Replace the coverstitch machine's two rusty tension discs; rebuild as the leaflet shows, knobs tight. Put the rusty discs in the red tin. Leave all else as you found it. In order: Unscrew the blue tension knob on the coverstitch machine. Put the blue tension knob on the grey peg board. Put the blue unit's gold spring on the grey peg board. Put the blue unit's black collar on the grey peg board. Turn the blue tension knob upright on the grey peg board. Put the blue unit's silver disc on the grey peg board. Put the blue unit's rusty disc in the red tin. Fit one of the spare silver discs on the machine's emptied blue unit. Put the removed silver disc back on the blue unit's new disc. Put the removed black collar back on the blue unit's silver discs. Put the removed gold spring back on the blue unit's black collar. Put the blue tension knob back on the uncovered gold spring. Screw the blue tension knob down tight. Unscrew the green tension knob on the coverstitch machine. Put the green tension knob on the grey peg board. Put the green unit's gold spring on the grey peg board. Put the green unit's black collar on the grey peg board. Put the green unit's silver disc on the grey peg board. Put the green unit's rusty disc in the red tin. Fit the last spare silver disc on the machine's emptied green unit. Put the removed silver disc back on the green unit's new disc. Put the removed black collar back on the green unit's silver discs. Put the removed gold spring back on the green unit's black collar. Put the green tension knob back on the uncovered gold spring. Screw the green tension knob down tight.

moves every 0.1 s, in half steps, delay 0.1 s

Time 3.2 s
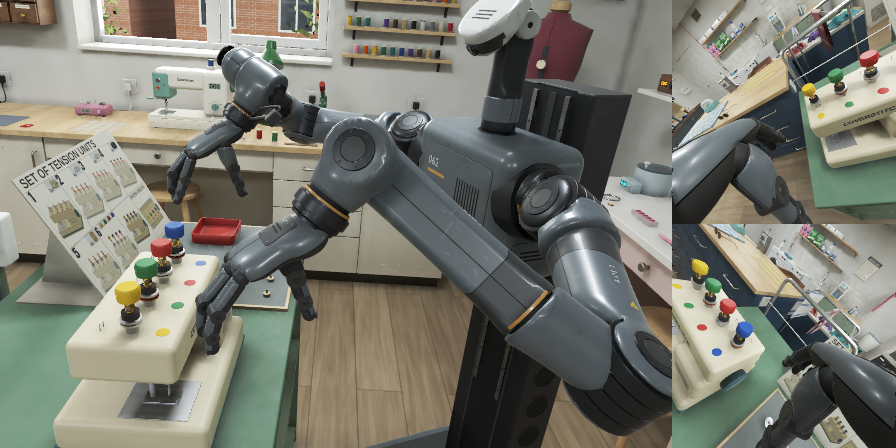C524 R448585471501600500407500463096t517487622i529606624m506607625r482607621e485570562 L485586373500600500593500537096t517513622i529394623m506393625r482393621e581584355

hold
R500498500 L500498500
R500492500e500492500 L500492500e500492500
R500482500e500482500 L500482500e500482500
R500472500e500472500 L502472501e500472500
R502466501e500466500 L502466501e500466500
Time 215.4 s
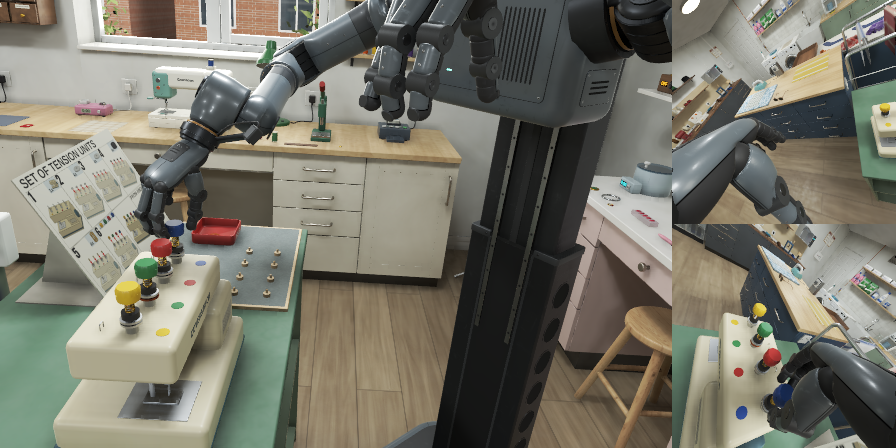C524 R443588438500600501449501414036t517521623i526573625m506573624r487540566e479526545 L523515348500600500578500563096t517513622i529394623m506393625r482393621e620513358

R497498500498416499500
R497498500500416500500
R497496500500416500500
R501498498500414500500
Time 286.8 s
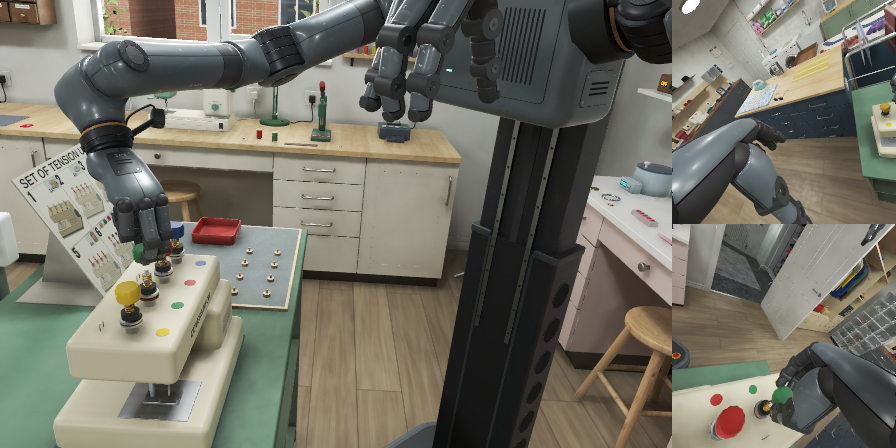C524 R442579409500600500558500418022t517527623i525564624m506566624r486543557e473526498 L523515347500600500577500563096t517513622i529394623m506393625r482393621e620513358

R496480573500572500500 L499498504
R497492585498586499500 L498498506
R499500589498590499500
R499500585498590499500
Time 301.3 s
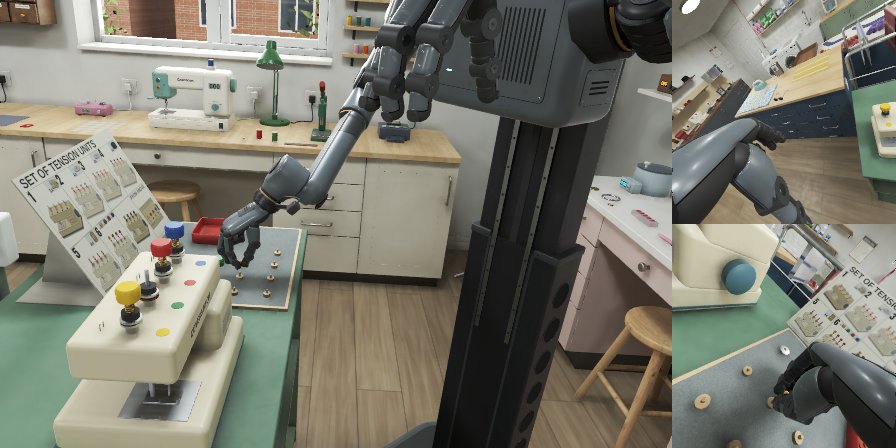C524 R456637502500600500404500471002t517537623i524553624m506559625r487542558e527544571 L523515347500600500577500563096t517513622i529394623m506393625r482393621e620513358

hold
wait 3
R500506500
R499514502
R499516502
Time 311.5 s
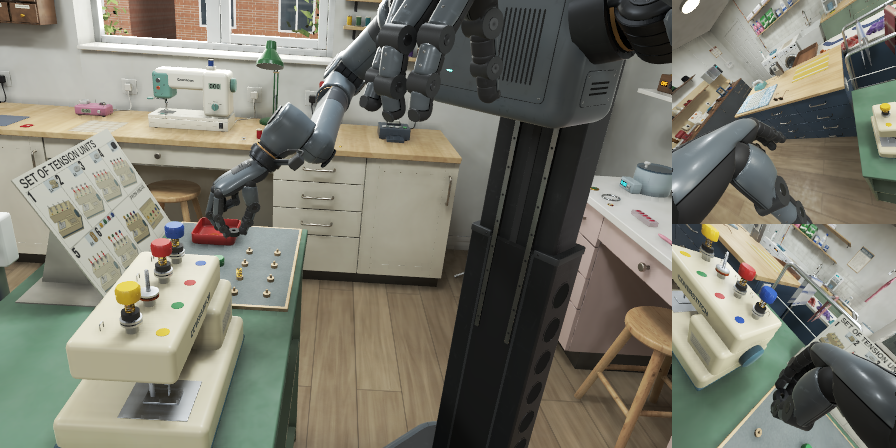C524 R462608476500600500404500471015t517531623i525562624m506563624r486543557e513540569 L523515347500600500577500563096t517513622i529394623m506393625r482393621e620513358

R552580541
R543576533
R533576523
R518572513
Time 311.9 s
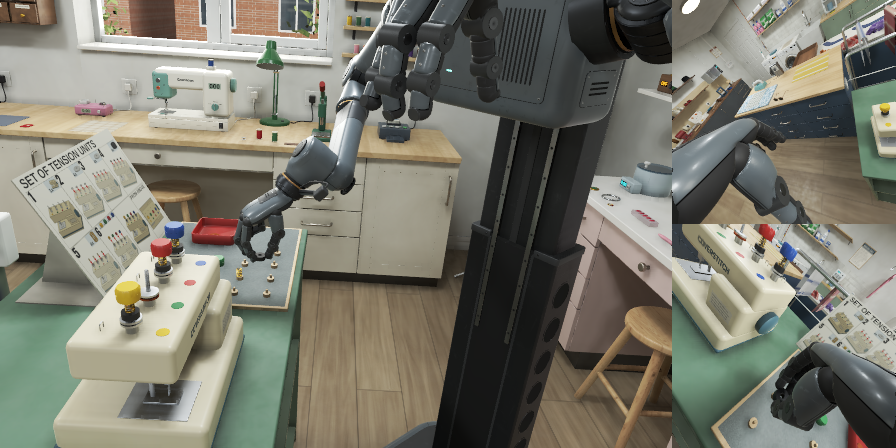C524 R473627485500600500404500471015t517531623i525562624m506563624r486543557e523543571 L523515347500600500577500563096t517513622i529394623m506393625r482393621e620514358

R508560506
R500546503t500507498e503516485
R499530502t500506498
hold
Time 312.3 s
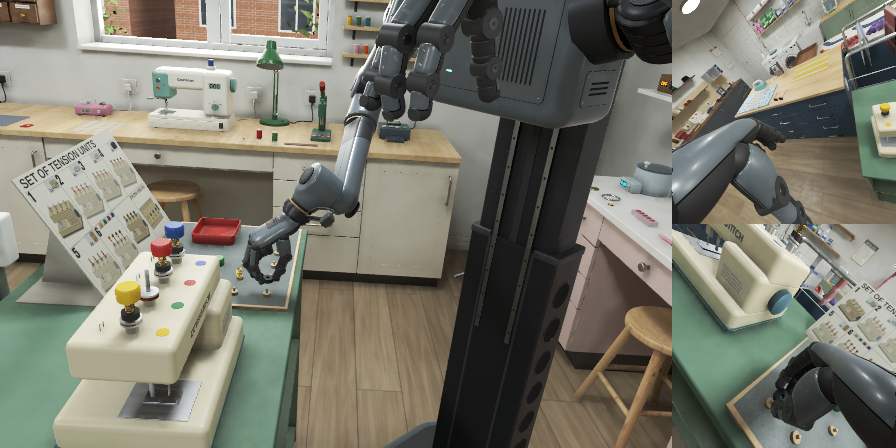C524 R474637486500600500404500471015t517531623i525562624m506563624r486543557e525547568 L523515347500600500577500563096t517513622i529394623m506393625r482393621e620513358

hold
R500498500
hold
R500500500
hold
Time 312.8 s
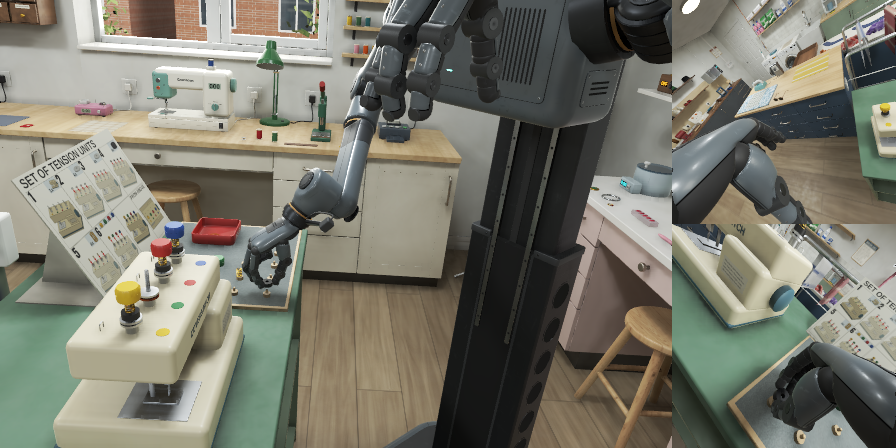C524 R474637486500600500404500471015t517531623i525562624m506563624r486543557e525547568 L523515347500600500577500563096t517513622i529394623m506393625r482393621e620513358

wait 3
R503508500
R503514500
R500516500
R496514502
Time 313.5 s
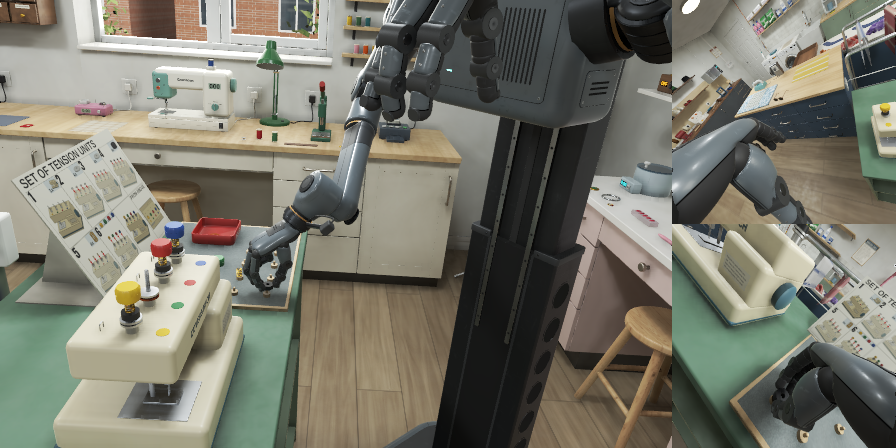C524 R474640486500600500404500471015t517531623i525562624m506563624r486543557e525549567 L523515347500600500577500563096t517513622i529394623m506393625r482393621e620513358

R496514502
R498512499t501504499 L500500500
R500508500t500501500i500499500m500499500
Rt500499500i500501500m500501500
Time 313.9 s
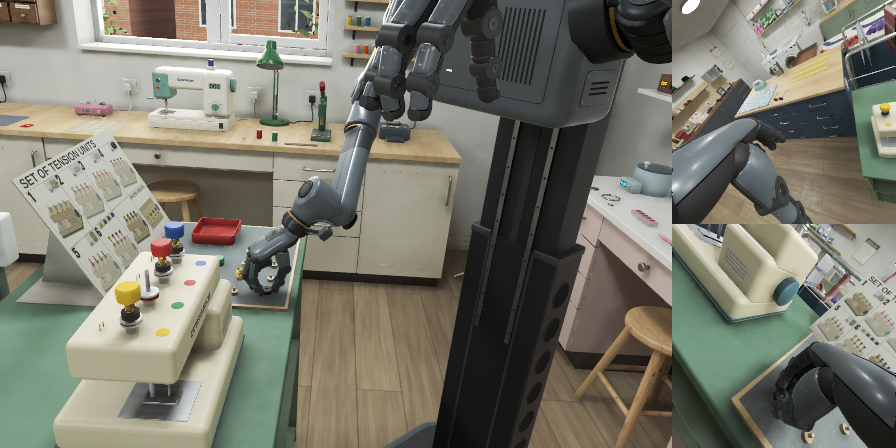C524 R474642486500600500404500471015t517531623i525562624m506563624r486543557e526550566 L523515347500600500577500563096t517513622i529394623m506393625r482393621e620513358

Rt500499500i500502500m500502500
Rt500498500i500502500m500502500
Rt500498500i500503500m500503500
Rt500495500i501506500m500505500r500499501
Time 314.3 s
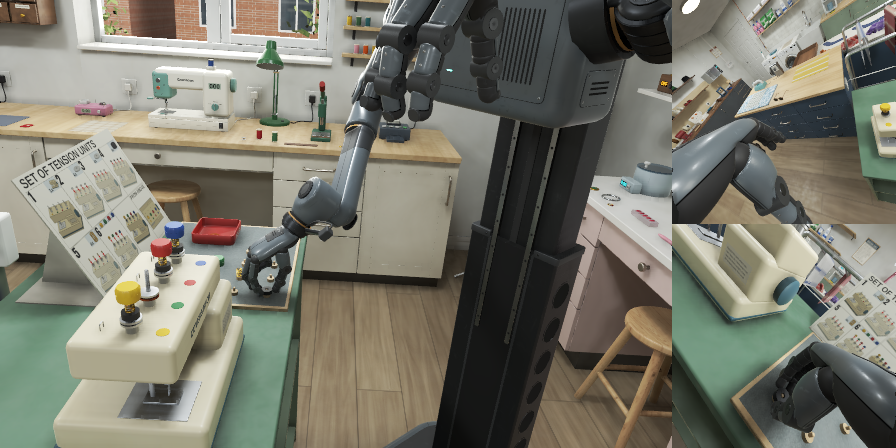C524 R474642486500600500404500471020t517529623i525565625m506565624r486543557e526550566 L523515347500600500577500563096t517513622i529394623m506393625r482393621e620513358

Rr500499505
Rt500496500r500497507
Rr500498507
Ri500501500m500501500r500499505
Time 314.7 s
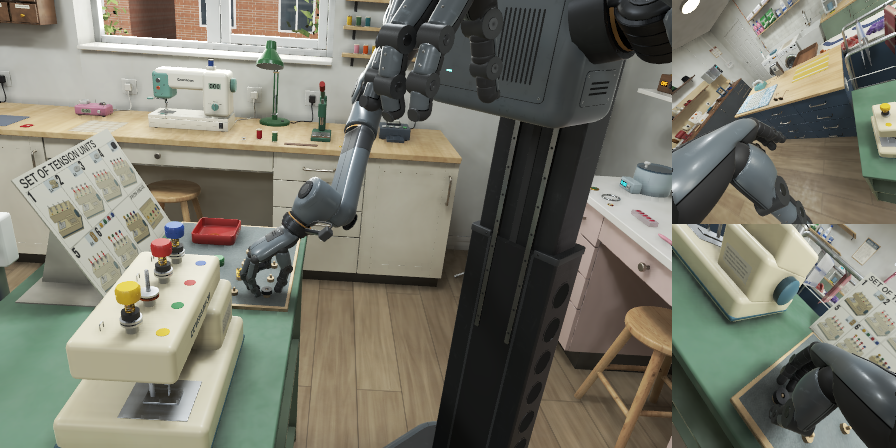C524 R474642486500600500404500471029t517524623i526570625m506570624r487540563e526550566 L523515347500600500577500563096t517513622i529394623m506393625r482393621e620513358

Rm500501501
Rr500500502
hold
hold
R500484500
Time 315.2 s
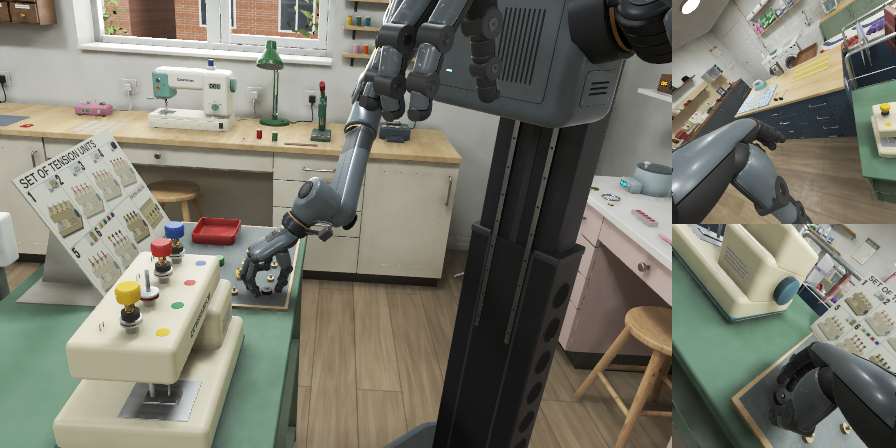C524 R474642486500600500404500471030t517524623i526571625m506571625r487540567e526550566 L523515347500600500577500563096t517513622i529394623m506393625r482393621e620513358

R500464500
R500438500
R498418499e481462528
R489404492e470460525
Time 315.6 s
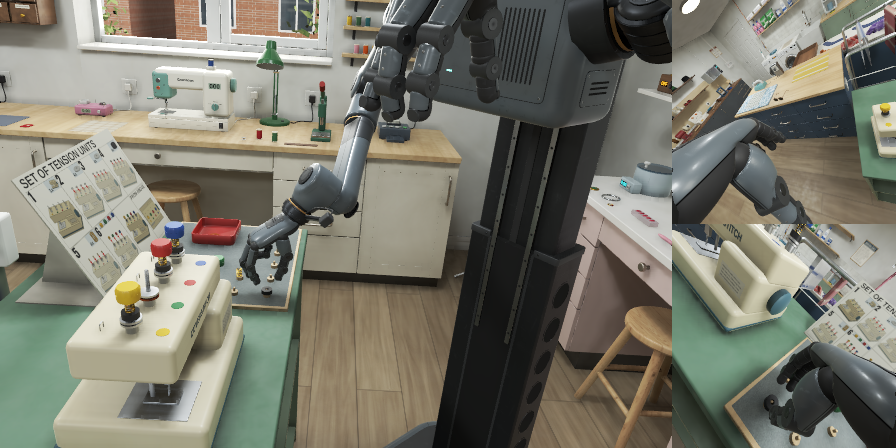C524 R473627486500600499404500471030t517524623i526571625m506571625r487540567e524544571 L523515347500600500577500563096t517513622i529394623m506393625r482393621e620513358

R475400480t500498501i500501500m500501500e464466514
R460408467e457480499
R447414458i500501500e450490485
R443418453499500502500e447496475
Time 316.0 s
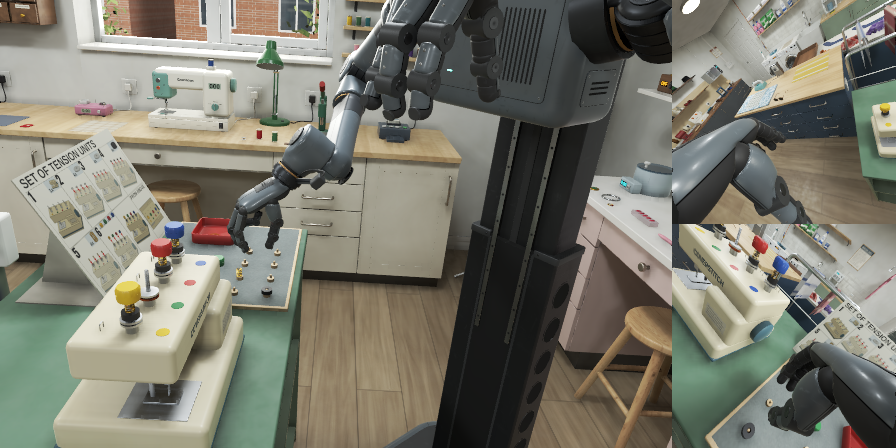C524 R466610480500600499404500471033t516522624i526571625m506571625r487540567e515539571 L523515347500600500577500563096t517513622i529394623m506393625r482393621e620513358

R441418452e446496472
R441420452500500503500e444498466
R442420450
R444424444
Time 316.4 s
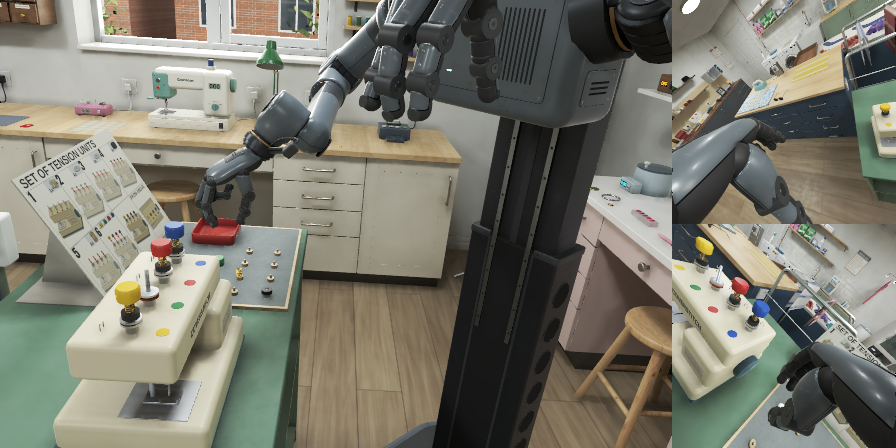C524 R453593469498600499404498471033t517522624i526572625m506572625r487540567e503539564 L523515347500600500577500563096t517513622i529394623m506393625r482393621e620513358

R448430435499500502500
R457440421
R466452408
R479466397
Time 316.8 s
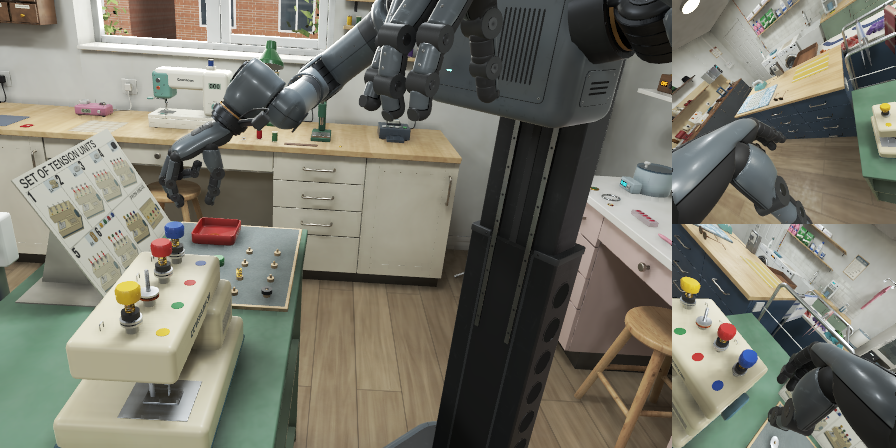C524 R443580453498600499404498471033t517522624i526572625m506572625r487540567e492542548 L523515348500600500577500563096t517513622i529394623m506393625r482393621e620513358

R487480393
R495490392e467510397
R501496391e474504397
R502498392
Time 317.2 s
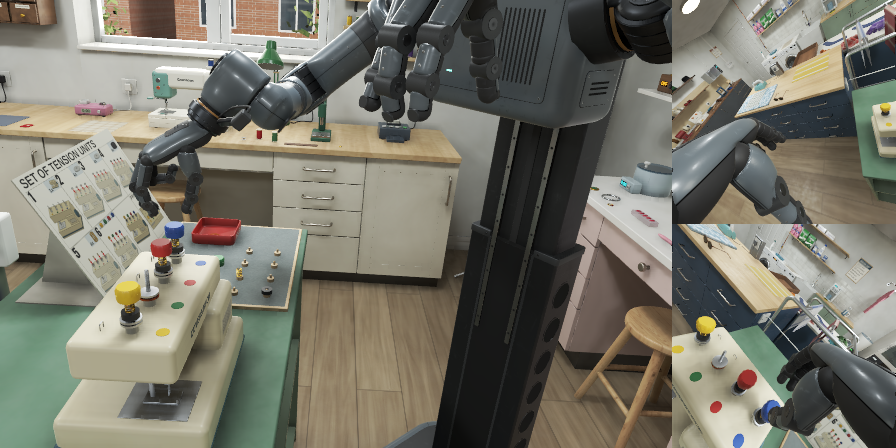C524 R441577429498600500404498471033t517522624i526572625m506572625r487540567e484545525 L523515347500600500577500563096t517513622i529394623m506393625r482393621e620513358

R502500392
R503510402
R502520416
R501530450
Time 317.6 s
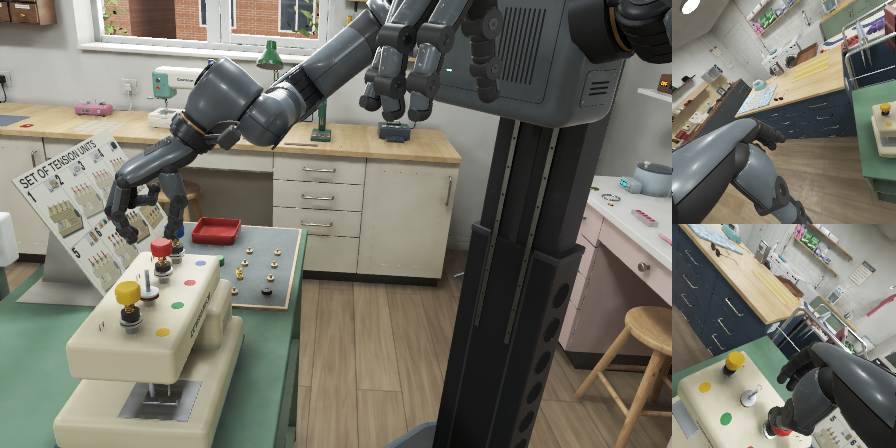C524 R442579408498600500404498471033t517522624i526572625m506572625r487540567e484544504 L523515347500600500577500563096t517513622i529394623m506393625r482393621e620513358

R499532480
R497522500 L499498504
R498508506
hold
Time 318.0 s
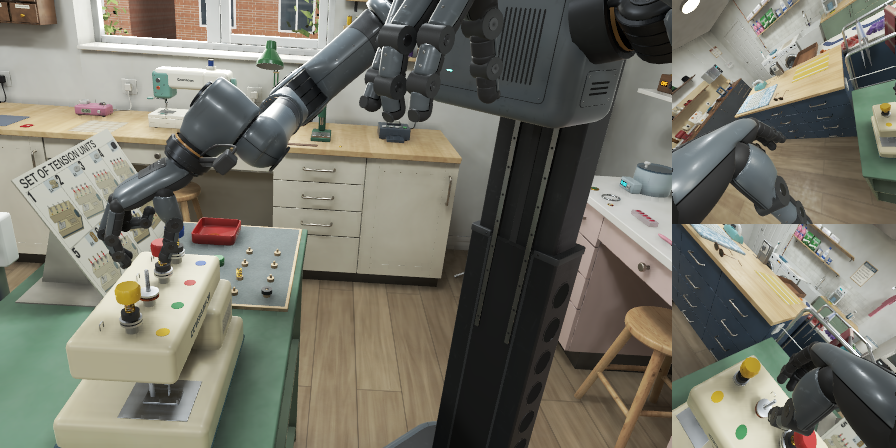C524 R442584406497600499404497471033t517522624i526572625m506572625r487540567e485545502 L523515348500600500577500563096t517513622i529394623m506393625r482393621e620513358

hold
R502500497
L501500498
hold
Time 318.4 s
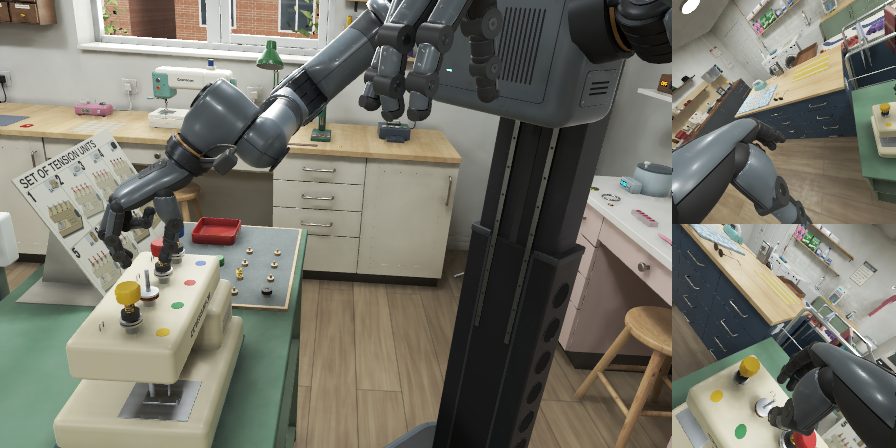C524 R442584405497600499404497471033t517522624i526572625m506572625r487540567e485545502 L523515347500600500578500563096t517513622i529394623m506393625r482393621e620513358

hold
R500514500
R501532498
R501548498e506506502
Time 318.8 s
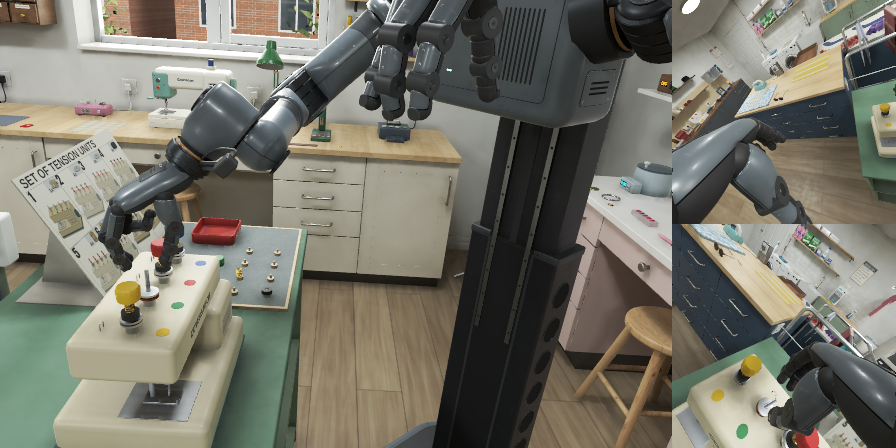C524 R442588405497600499404497471033t517522624i526572625m506572625r487540567e486546502 L523515347500600500577500563096t517513622i529394623m506393625r482393621e620513358

R500556500
R499550502
R502534501
hold
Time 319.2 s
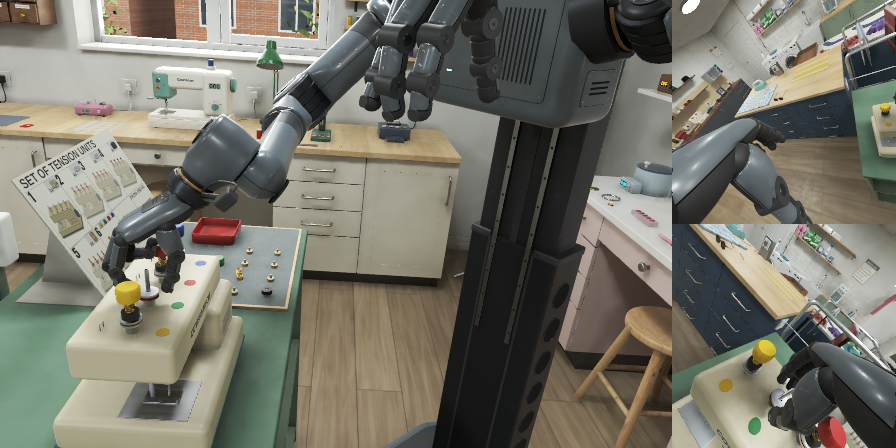C524 R442598405497600499404497471033t517522624i526572625m506572625r487540567e487547502 L523515347500600500577500563096t517513622i529394623m506393625r482393621e620513358

R502504501
R500500500
Rt500507500i500495500m500494500
hold
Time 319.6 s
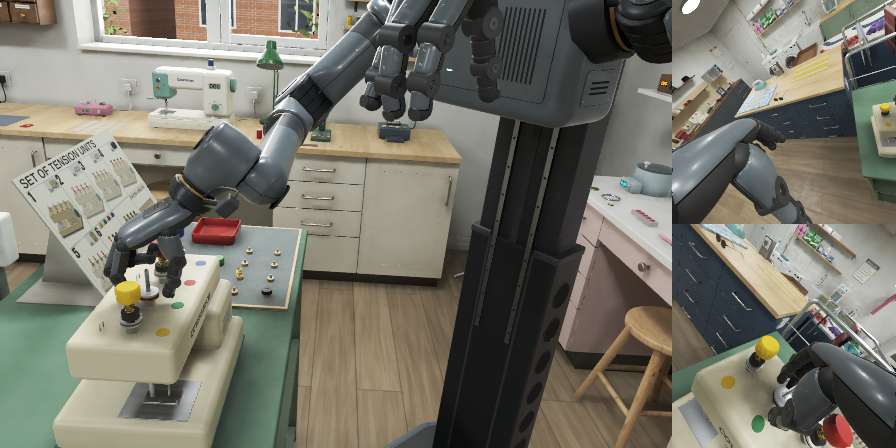C524 R442598405497600499404497471031t517523624i526571625m506571625r487540567e488547502 L523515347500600500577500563096t517513622i529394623m506393625r482393621e620513358

Rt500507500i500495500m500494500
Rt500506500i500495500m500494500
Rt500501499i500495500m500499499
Rt500503499i500499500m500498499
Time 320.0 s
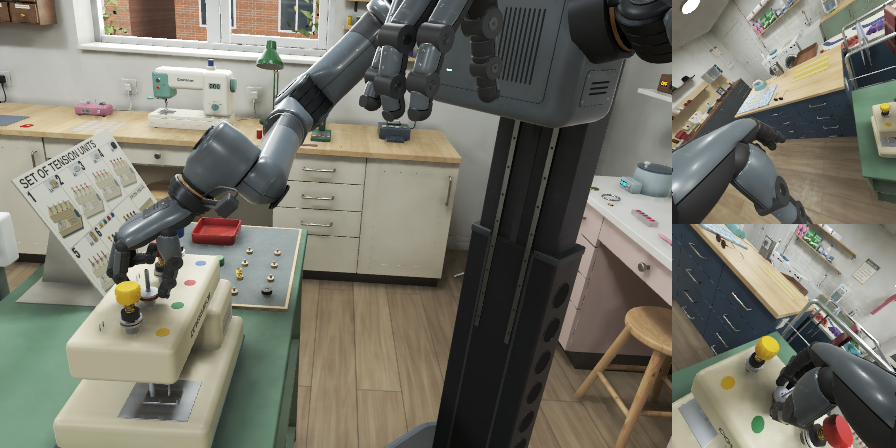C524 R442598405497600499404497471021t516528624i525566625m506565626r487540567e488547502 L523515347500600500577500563096t517513622i529394623m506393625r482393621e620513358

Rt501508498i500499499m500497498r500500499
Rt501510498i500498499m500496499r500500497
Rt501508498i500498499
Rt501506498r500500497
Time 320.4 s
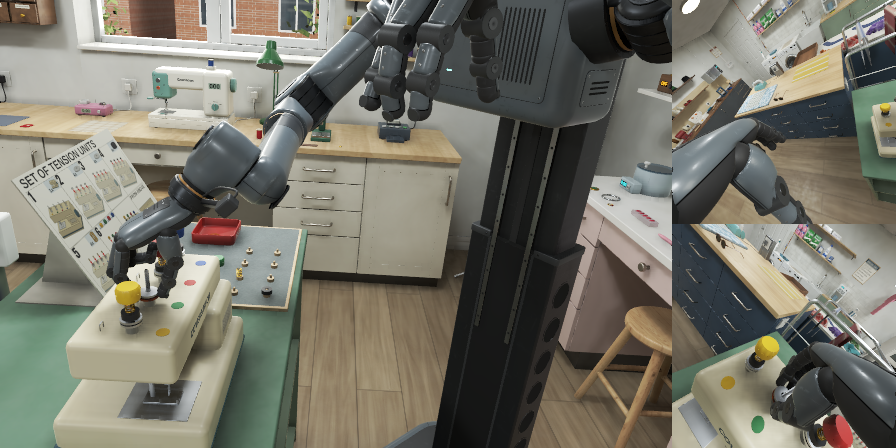C524 R442598405497600499404497471020t517529624i525566625m506565625r487540564e488547502 L523515347500600500577500563096t517513622i529394623m506393625r482393621e620513358

Rr500500497
Rr500500497
hold
R500490500r500501498
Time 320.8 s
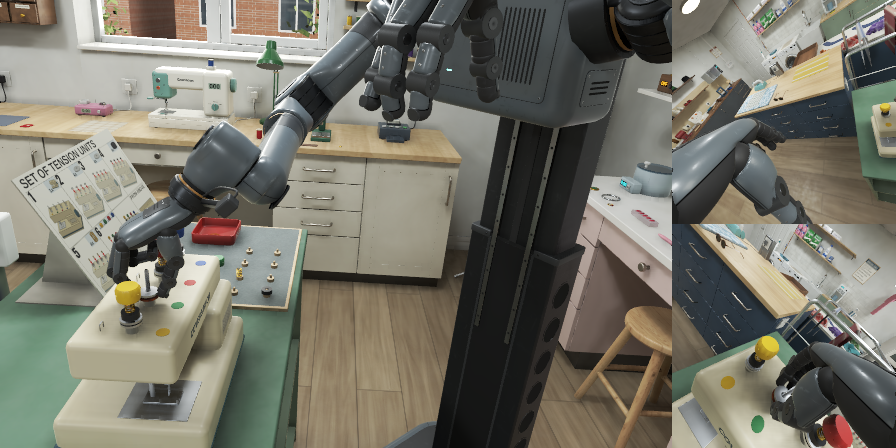C524 R442598405497600499404497471020t517529623i525566624m506565625r487540561e488547502 L523515347500600500577500563096t517513622i529394623m506393625r482393621e620513358

R500478500
R500464500
R500456500t500507499i500497500r500501499
R501450498
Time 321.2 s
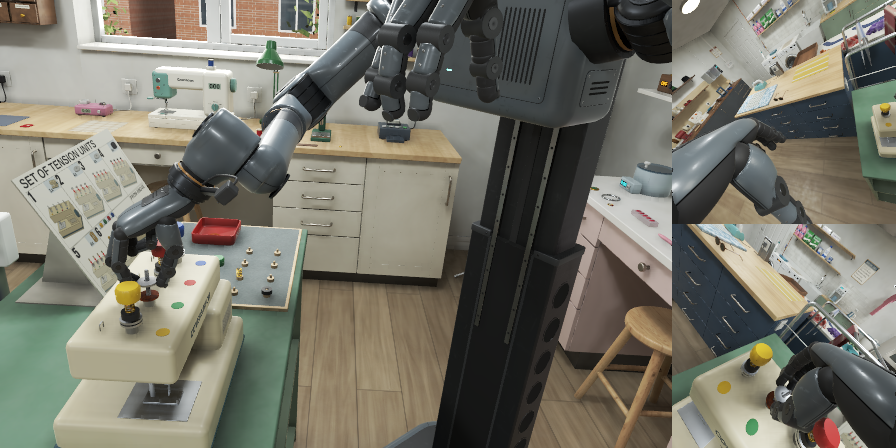C524 R442591405497600499404497471020t517529623i525566625m506565625r487541560e486546502 L523515347500600500577500563096t517513622i529394623m506393625r482393621e620513358

R500448500t500508498i500496499r500501498
R501448513m500495498e484486513
R499448536
R499460565t501508498r500500499
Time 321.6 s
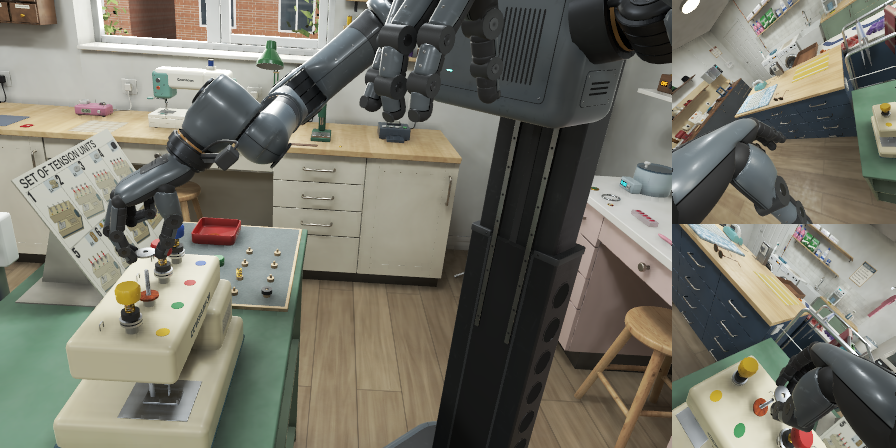C524 R442580408497600499404497471020t516529623i525566624m506565625r487542558e483544505 L523515347500600500577500563096t517513622i529394623m506393625r482393621e620513358

R498482594
R497498613 L499498504
R498502615
R500502612e517490609 L499500502
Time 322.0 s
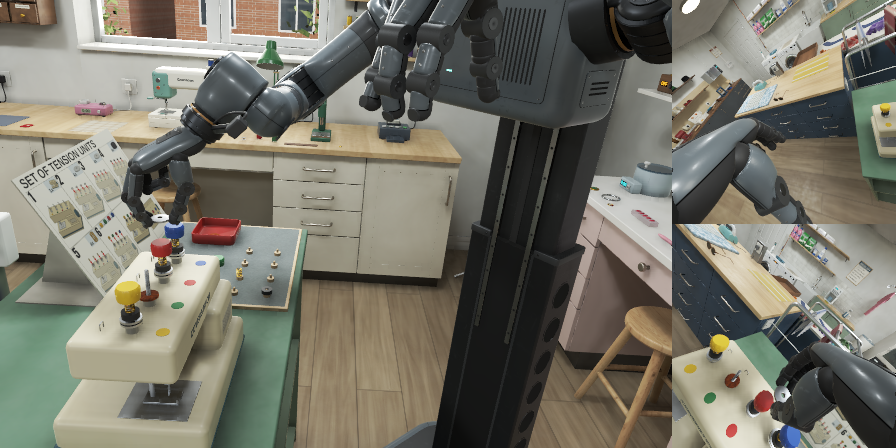C524 R441577430497600499404497471020t517529623i525566624m506565625r487542557e485545526 L523515348500600500578500563096t517513622i529394623m506393625r482393621e620513358

R502506609e521484607 L501502498
R508514608e530480607
R514522605
R521534603
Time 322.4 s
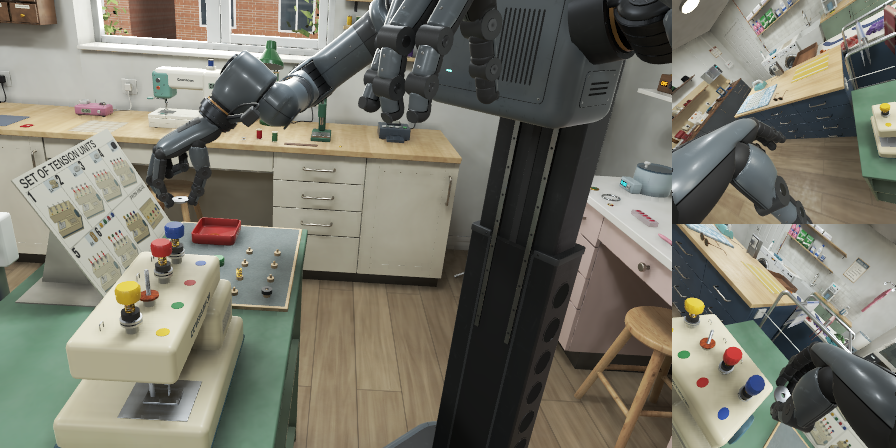C524 R443580453497600499404497471020t517529623i525566624m506565625r487542557e492541549 L523515347500600500578500563096t517513622i529394623m506393625r482393621e620513358

R529546595
R537556584
R542566576
R547572569e556482556
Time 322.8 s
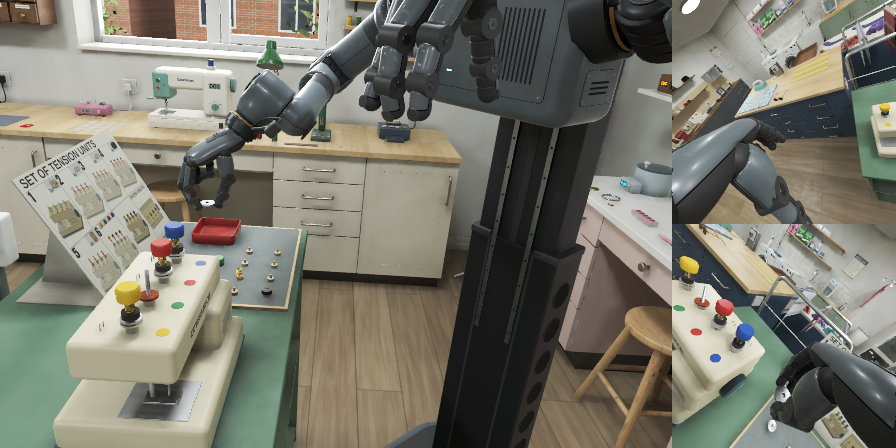C524 R451591472497600499404497471020t517529623i525566624m506565625r487542557e504537566 L523515348500600500578500563096t517513622i529394623m506393625r482393621e620513358

R549576566e556484549
R550576564e557488540
R549576566e559492534
R549576566e560494530
